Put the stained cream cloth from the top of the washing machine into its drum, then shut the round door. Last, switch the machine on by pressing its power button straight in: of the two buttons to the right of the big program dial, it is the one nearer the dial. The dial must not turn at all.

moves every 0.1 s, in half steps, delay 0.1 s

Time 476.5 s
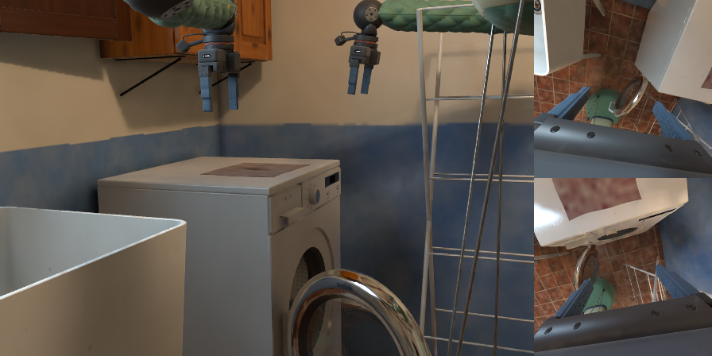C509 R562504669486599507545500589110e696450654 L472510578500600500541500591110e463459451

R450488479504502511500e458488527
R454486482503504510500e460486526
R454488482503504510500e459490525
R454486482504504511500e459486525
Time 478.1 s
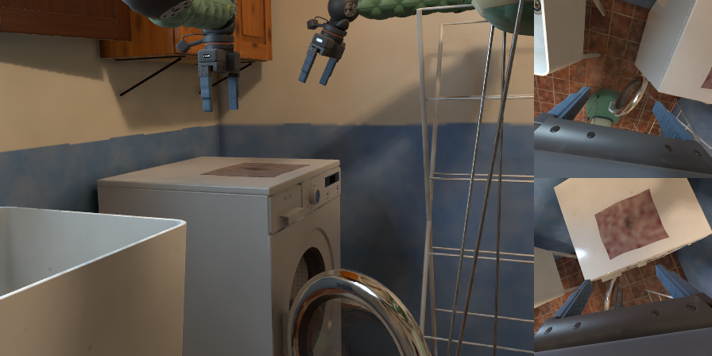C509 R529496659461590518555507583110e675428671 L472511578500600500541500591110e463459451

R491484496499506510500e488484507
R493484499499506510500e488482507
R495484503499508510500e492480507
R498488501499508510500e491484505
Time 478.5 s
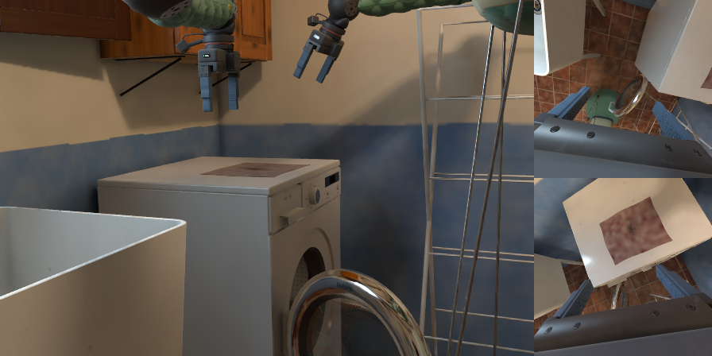C509 R527493659455587520558511580110e674421673 L472510578500600500541500591110e463459451

R501486502499508510500e493482504
R502486504498506508500e497484504
R504488503498506508500e495484503
R507490505498508508500e501486502
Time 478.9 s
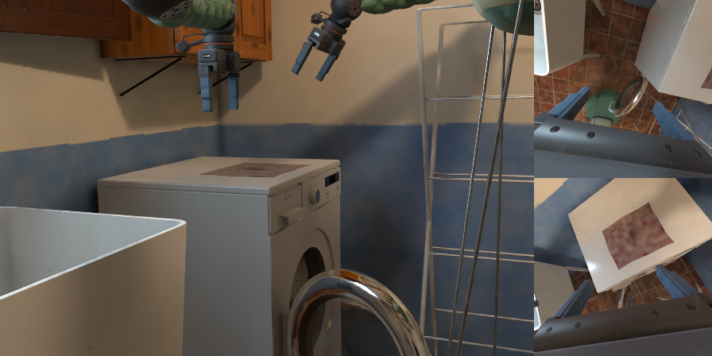C509 R526491660450584522562517577110e674415674 L472511578500600500541500591110e463459451

R507488505498508508500e501486502
R509490504498506508500e500490500
R509488504498506508500e503488501
R511492503495508507500e503490501
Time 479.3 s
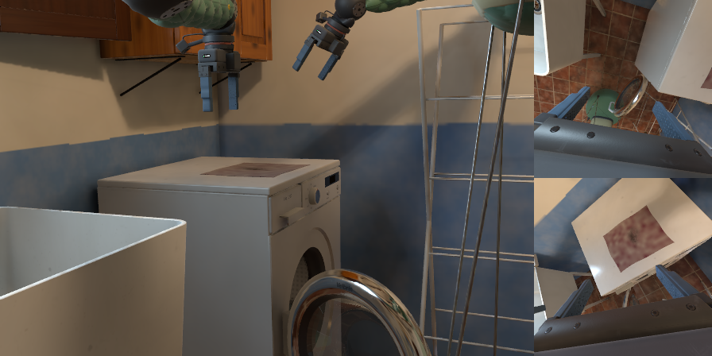C509 R527489662447582523565521573110e676409674 L472511578500600500541500591110e463459451

R510490506495508507500e503490501
R512492505497506506500
R512492505497506506500
R513494502497506506500
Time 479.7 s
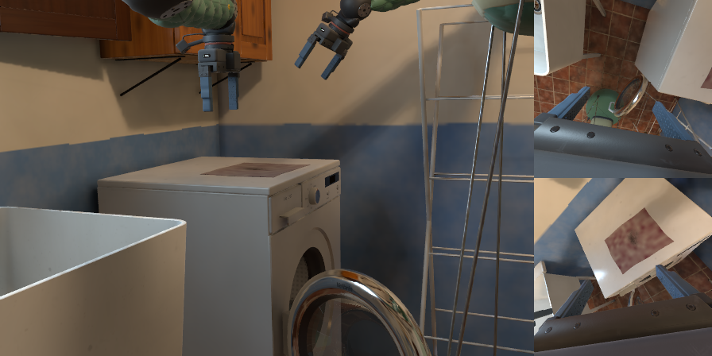C509 R530488664444580523567527569110e679405673 L472510578500600500541500591110e463459451

R514494504496506505500
R513494502496506505500
R511494503496506505500
R510496501497506506500
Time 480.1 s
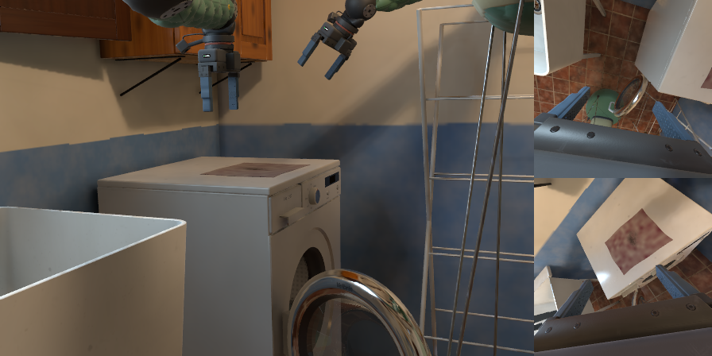C509 R532488665442578523569532565110e682403672 L472510578500600500541500591110e463459451

R510496501496504505500
R512496500496504505500
R510494501497504504500
R509496500497504504500
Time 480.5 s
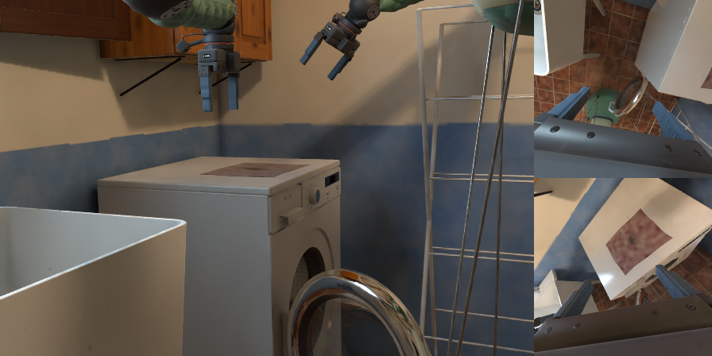C509 R534488666440577523570536562110e684400671 L472511578500600500541500591110e463459451

R508496498
R505496497496502502500
R505496497e498514501 Le502500512
R505496497499502503500
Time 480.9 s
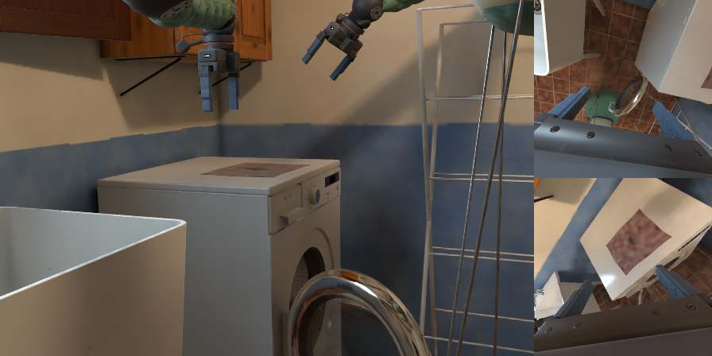C509 R535487666439576522570539560110e686399670 L472511578500600500541500591110e463459451

R504496498
hold
hold
hold
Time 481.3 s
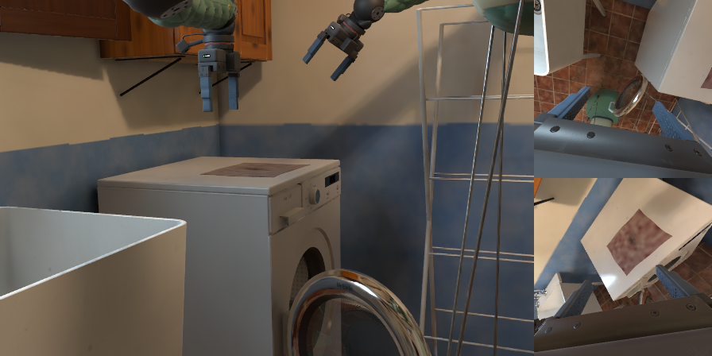C509 R535487667438575523570540559110e687400670 L472511578500600500541500591110e463459451

hold
hold
R502494495
R503492494
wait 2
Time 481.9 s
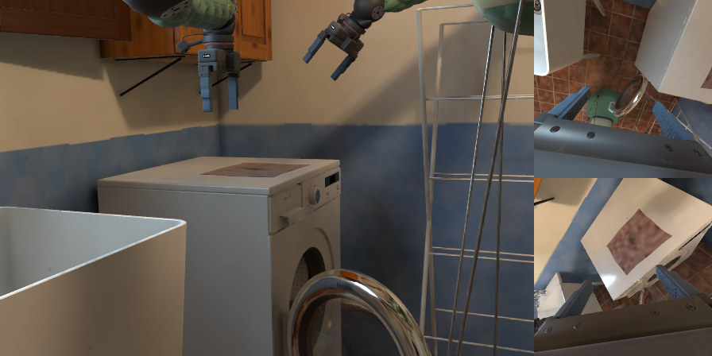C509 R536487666438575523570540559110e687400670 L472511578500600500541500591110e463459451

hold
R485498490499498494478
R466500484500496487500
R438504479500492479500
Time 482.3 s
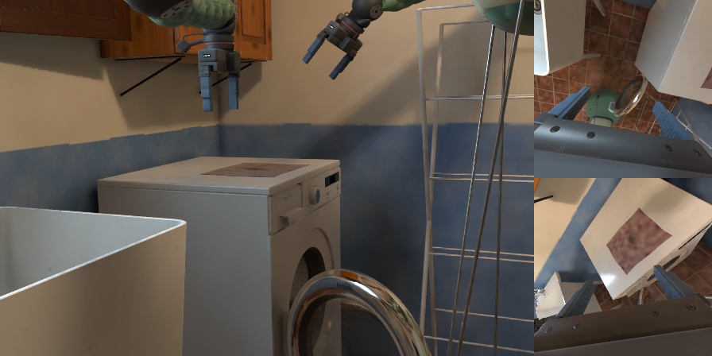C509 R534487665440577522571538559093e686400670 L472510578500600500541500591110e463459451

R420508475501490472500
R407512471502488467500 L499498498
R405512472505488463500e347560529
R402516476507488462500e332552521
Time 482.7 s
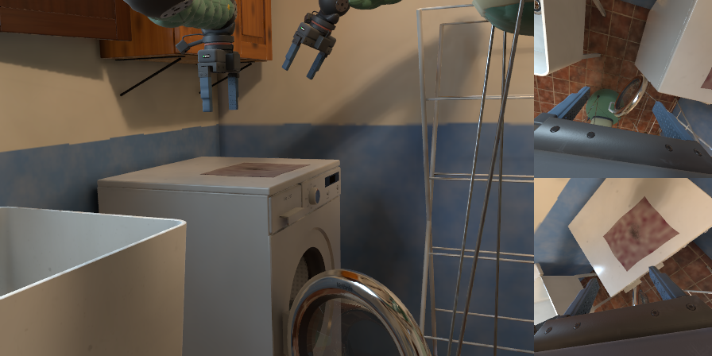C509 R517490661456588519573523565088e666411676 L472511578500600500541500591110e463459451

R404518479508490464500e333546511
R408522482509490466500 L504496495
R408526486511490466500
R407532492513492466500
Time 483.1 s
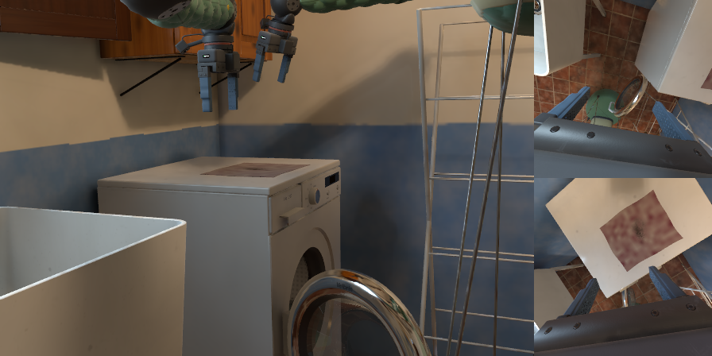C509 R497495658478595521570501571088e634420679 L472511578500600500541500591110e463459451

R407536496516492466500
R408540502519492467500
R413544507520492469500e342524452
R415548512522494470500e344518444
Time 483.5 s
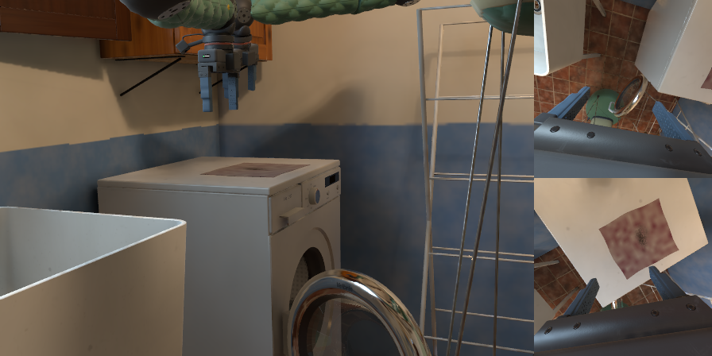C509 R477503658500595530563476574088e602427674 L472511578500600500541500591110e463459451

R417548518523494471500
R420554521526494472500 L503496496
R423556526527494474500
R430556527528494476500
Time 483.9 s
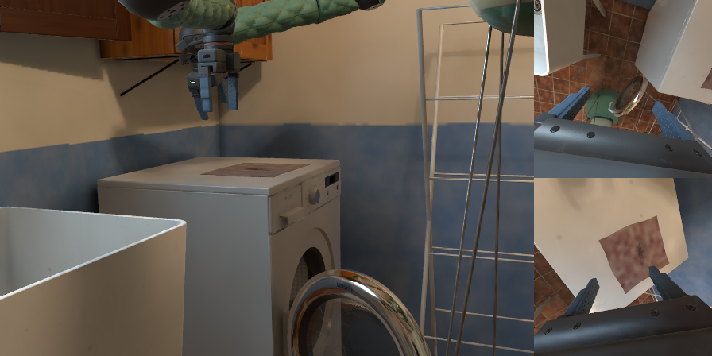C509 R459515662518587545552452571088e574430663 L472511578500600500541500591110e463459451

R438554529526494481500
R451546527524494485500
R462538523519494489500e412530418
R475524516514496492500
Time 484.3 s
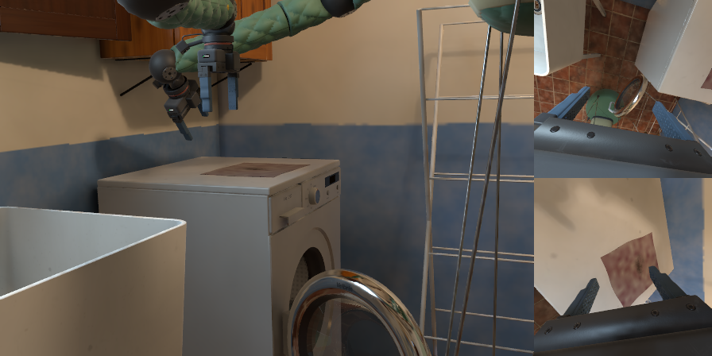C509 R447526668529575560541434563088e552436647 L472511578500600500541500591110e463459451

R486512512510498497500
hold
R503500501
hold
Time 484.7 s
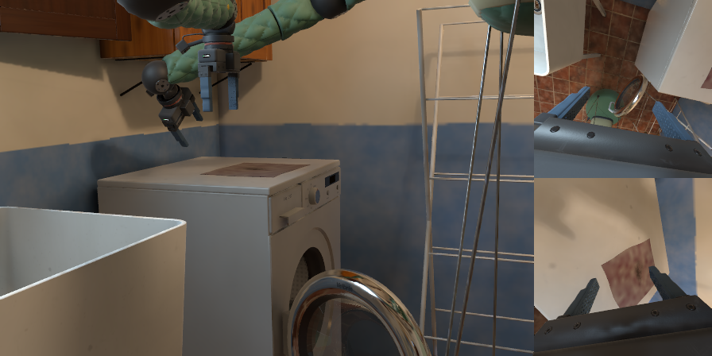C509 R444529670530571564539430560088e546438641 L472511578500600500541500591110e463459451

hold
R501496497
hold
Re483526473
Re491546471
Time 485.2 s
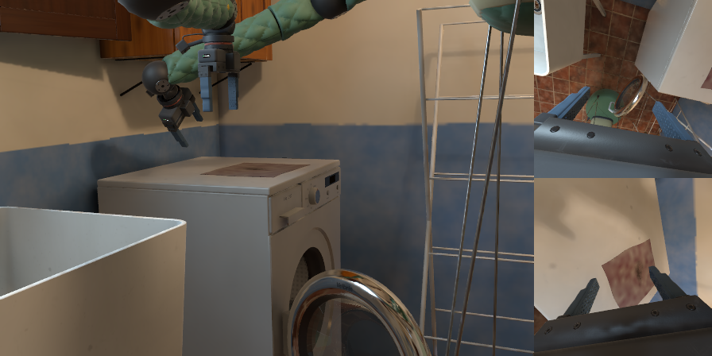C509 R444529670529571564539430560088e545438641 L472511578500600500541500591110e463459451

Re497560470
Re497566465
Re495566462
Re491562459
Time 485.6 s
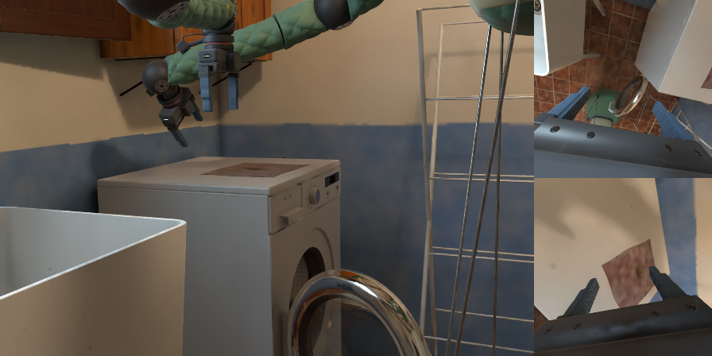C509 R444529670529571564539430560088e549447640 L472511578500600500541500591110e463459451

Re490560457
Re490556456
Re486552453
Re484550450
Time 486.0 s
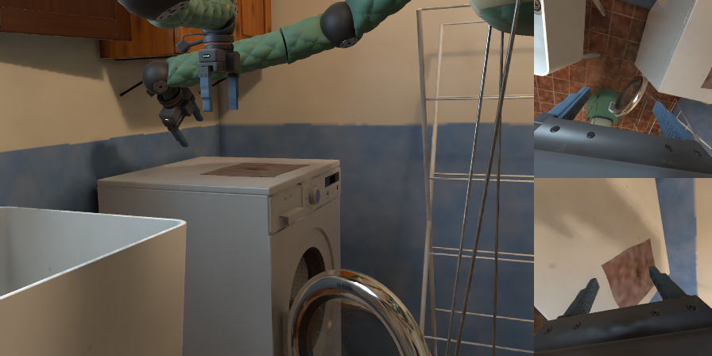C509 R444529670530571564539430560088e552459636 L472511578500600500541500591110e463459451

Re483548448
Re482546446
Re478544443
Re478540443
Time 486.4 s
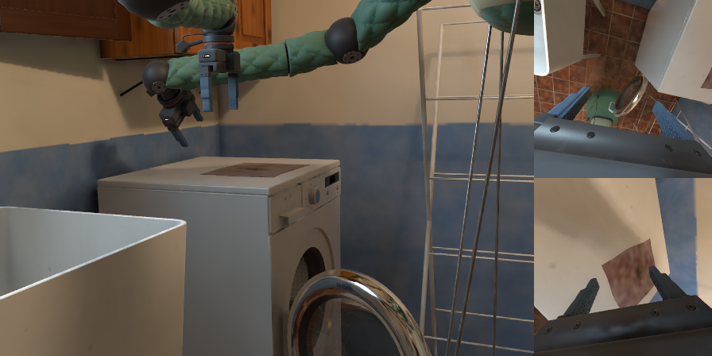C509 R444529670529571564539430560088e554469630 L472511578500600500541500591110e463459451

Re476534443
R501496497e473530442
Re471528438
Re471526438
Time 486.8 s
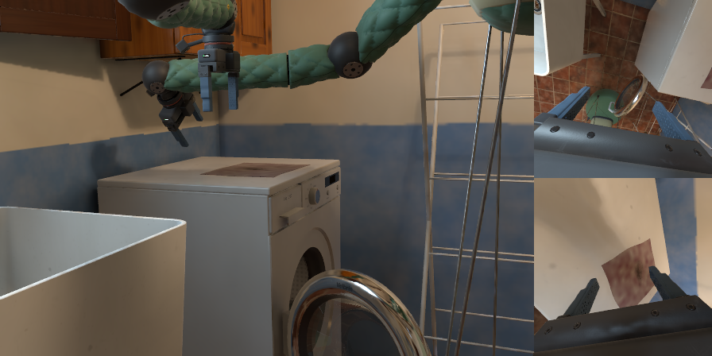C509 R444529670529571564539430560088e555479621 L472510578500600500541500591110e463459452

Re469522439
Re467518439
Re468508449
hold
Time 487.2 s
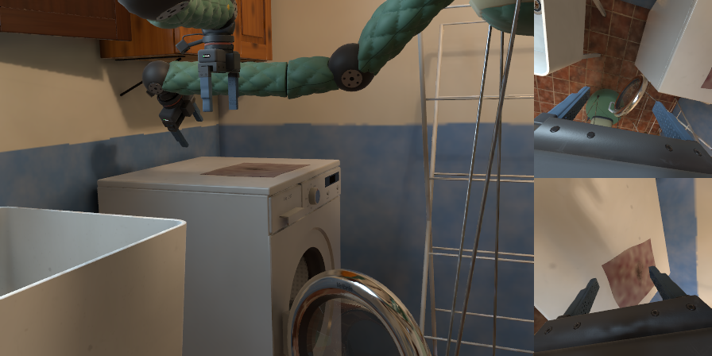C509 R444529670529571564539430560088e554487611 L472511578500600500541500591110e463459452

hold
hold
R517508507495502503500
R537522514486502508500
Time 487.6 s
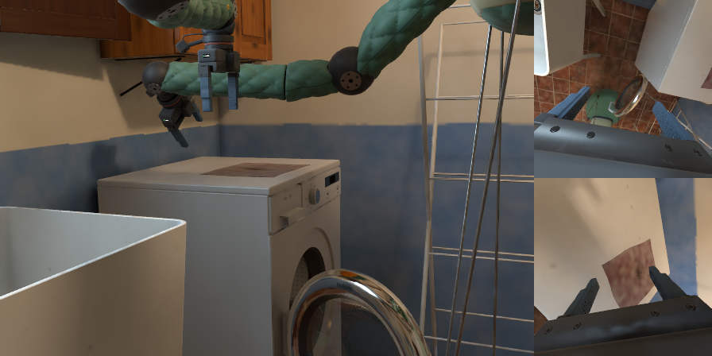C509 R444529670529571564539430560088e553488608 L472511578500600500541500591110e463459452

R560538527478504514500
R575546534472506520500
R584546541469508522500
R586542540466508521500
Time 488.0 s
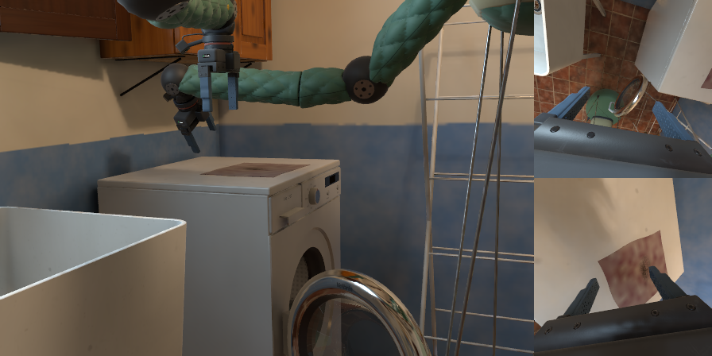C509 R454537675524582552546443568088e564495611 L472511578500600500541500591110e463459452

R583532539466510521500
R583524539467510523500
R581514540469510522500
R578510539469510522500
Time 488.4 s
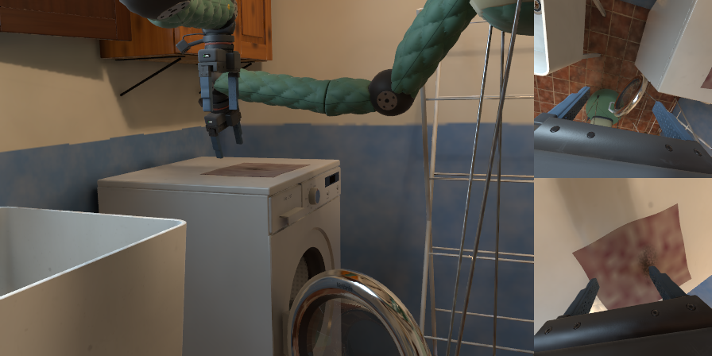C509 R472544684512595529558469575088e580503614 L472510578500600500541500591110e463459451

R570510537470510521500
R563518532473508517500
R546530523482506512500
R525538512490504507500
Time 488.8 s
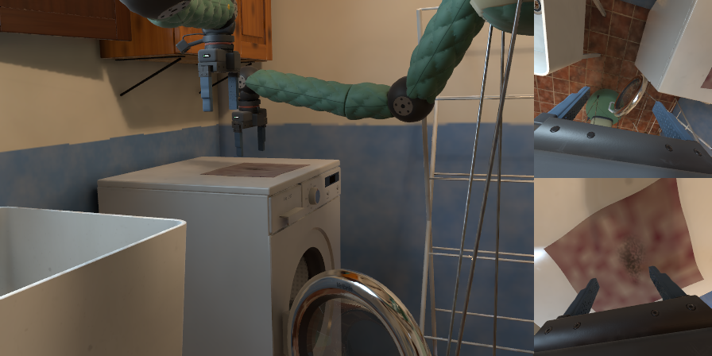C509 R487548692499600508566495575088e592507616 L472510578500600500541500591110e463459451

R510536501
R504526498
R501514497
hold
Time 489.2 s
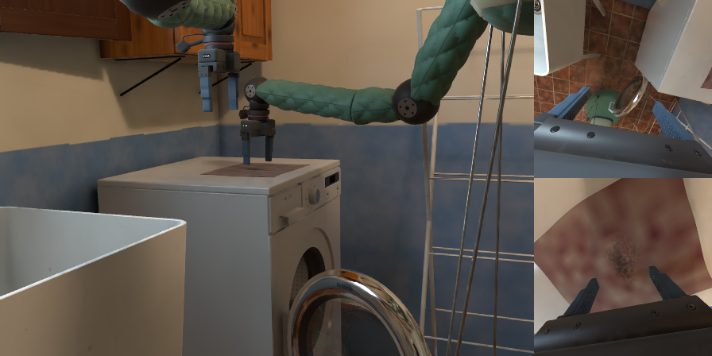C509 R490556694496600503567500574088e594508615 L472511578500600500541500591110e463459451

hold
hold
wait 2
R498494496
hold
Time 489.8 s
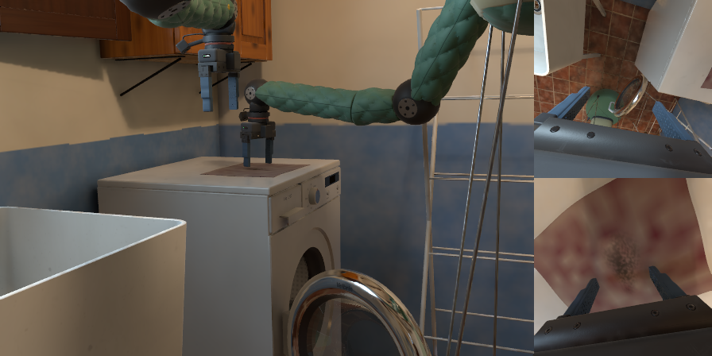C509 R490557694496600503567500574088e594508615 L472511578500600500541500591110e463459451

hold
hold
R502498499
R502500499
R501504497
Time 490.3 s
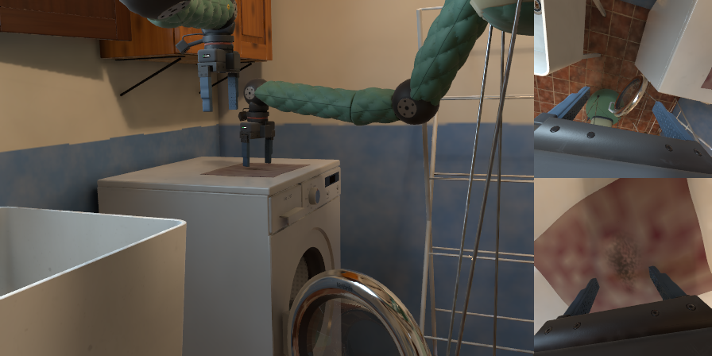C509 R489557694496600503567500574088e594508615 L472511578500600500541500591110e463459451

R503504496
R503504496
R501504497
R501504497
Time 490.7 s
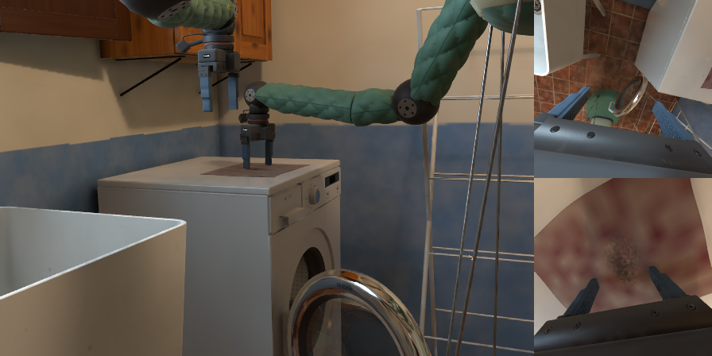C509 R490558694496600503567500574088e594508615 L472511578500600500541500591110e463459451

R501504497
R501504497
R501504497
R501504497
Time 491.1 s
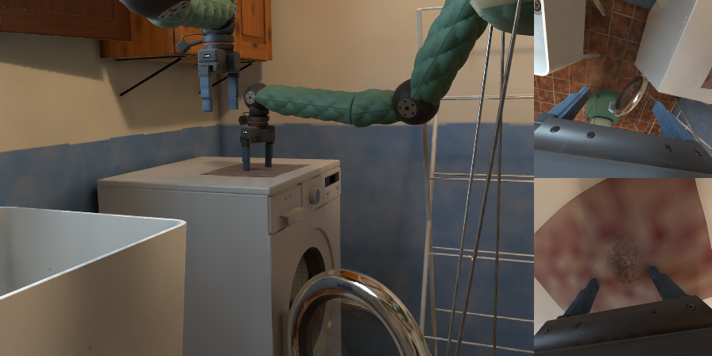C509 R489560694496600503567500574088e594508615 L472511578500600500541500591110e463459451

R501506497
R503506496500500500490
R503504496500500500490
R504504495500500500490
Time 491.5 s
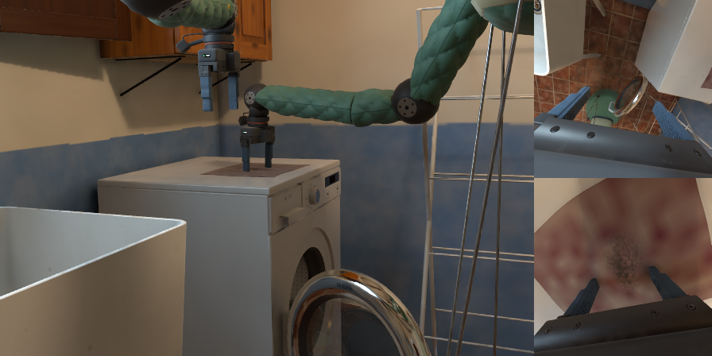C509 R489560694496600503567500574088e593508615 L472510578500600500541500591110e463459452

R504504495500500500490
R506504494500500500490
R506504494500500500494
R505504493500500500490
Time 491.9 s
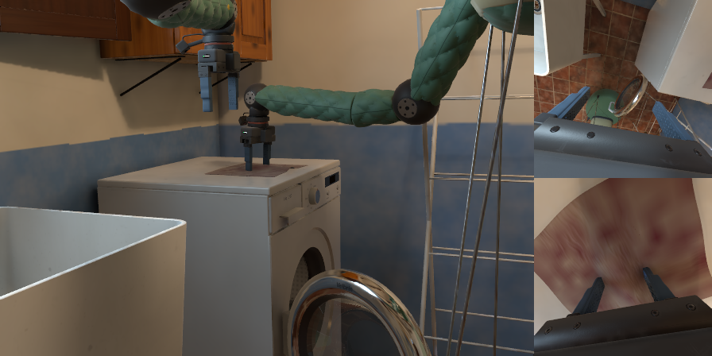C509 R490560694496600503567500574068e594508615 L472511578500600500541500591110e463459452

R503504494500500500490
R503504494500500500490
R504504495500500500493
R506504494500500500490
